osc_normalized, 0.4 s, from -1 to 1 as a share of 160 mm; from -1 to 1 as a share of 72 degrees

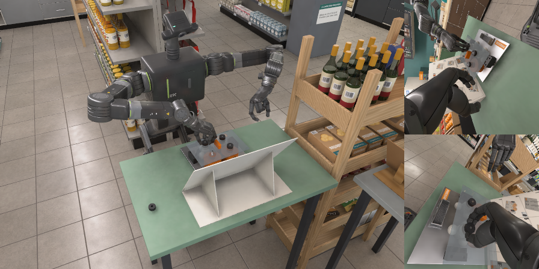R 376 -18 99, 0 0 -100, 27 96 0, 21, tips 13 29 124, 24 64 125, 7 66 125, -10 43 56, -22 42 51. L 417 258 172, 48 4 -88, 6 99 9, 45, tips 15 -17 124, 24 -76 125, 6 -77 125, -10 -40 66, -21 -39 59. Base. Camera 1319 -509 992, -70 35 -63, 46 89 -1

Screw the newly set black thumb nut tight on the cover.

[0.001, 0.003, -0.009, 0.000, 0.000, -0.419, 0.88, 0.007, -0.009, 0.006, 0.002, 0.007, 0.007, 0.000, 0.000, 0.000, 0.000, 0.000, 0.000, 0.000, 0.000, 0.000, 0.003, 0.002, -0.002, 0.000, 0.000, 0.000, 0.07, 0.000, 0.000, 0.000, 0.000, 0.000, 0.000, 0.000, 0.000, 0.000, 0.000, 0.000, 0.000, 0.000, 0.000, 0.000, 0.000, 0.000, 0.000]
